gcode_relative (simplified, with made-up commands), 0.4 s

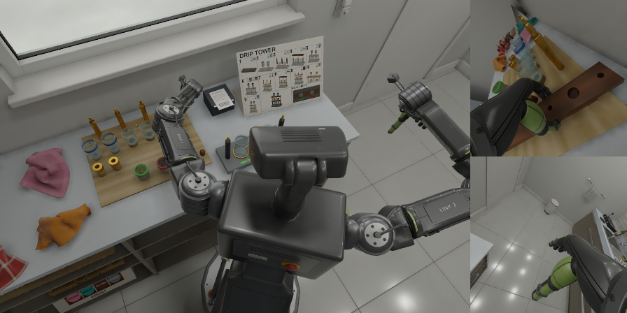R 489 -372 1135, -1 1 -100, 58 -82 -1, 96, tips 15 -12 123, 21 106 124, 4 106 125, -13 107 122, -28 104 102. L 510 508 836, 0 0 -100, 61 -80 0, 51, tips 15 -13 124, 23 -79 125, 6 -79 125, -10 -40 61, -21 -39 56. Base. Camera -262 68 1941, 51 10 -85, 23 -97 3

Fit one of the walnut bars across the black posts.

T2 G91 G1 X-1.4 Y-0.5 Z0.6 A0.0 B0.0 C0.0 S36.1
T2 M100 (ring) 0.2 -0.8 -3.9
T2 M100 (little) -1.1 -1.1 -3.0
